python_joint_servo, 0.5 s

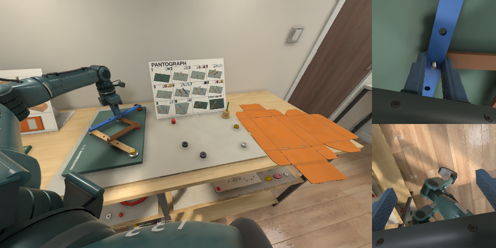R joints 85 109 -74 131 -81 98 -100, 247 -431 112, 0 0 -100, -84 -55 0, 110. L joints 108 73 -113 68 97 -85 -20, 454 572 61, 1 0 -100, -24 -97 0, 22. Torso joints 308. Base. Camera 108 34 427, 72 31 -63, 40 -92 0
right.servo_j([1.488, 1.908, -1.283, 2.291, -1.409, 1.707, -1.753])
right.gripper.move(0.110)
left.servo_j([1.879, 1.271, -1.980, 1.186, 1.699, -1.491, -0.350])
left.gripper.move(0.022)
torso.move(0.308)
base.move(0.000, 0.000, 0.000)

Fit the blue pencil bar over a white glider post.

left.servo_j([1.868, 1.273, -1.980, 1.185, 1.701, -1.480, -0.356])
left.gripper.move(0.012)
